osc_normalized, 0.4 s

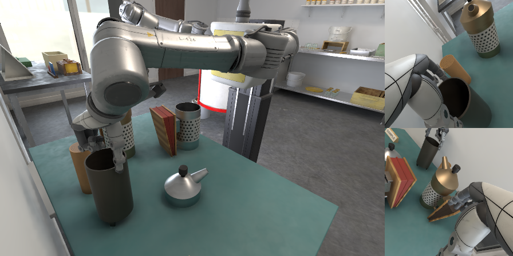R 523 -141 243, 0 0 -100, 91 42 0, 103, tips 9 -8 133, 25 111 135, 6 111 135, -11 111 131. L 814 232 183, 0 0 -100, -26 97 0, 56, tips 11 -2 134, 17 -100 136, 7 -47 74, -11 -44 66. Camera 920 630 461, -60 -65 -47, -75 66 4

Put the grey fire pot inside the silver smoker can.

[0.000, 0.000, 0.000, 0.000, 0.000, 0.000, -0.98, 0.000, 0.000, 0.000, 0.000, 0.000, 0.000, 0.000, 0.000, 0.000, 0.000, 0.000, 0.000, -0.002, -0.002, 0.070, 0.006, -0.010, 0.014, 0.21, 0.000, 0.000, 0.000, 0.000, 0.000, 0.000, 0.000, 0.000, -0.024, 0.000, -0.012, -0.030]
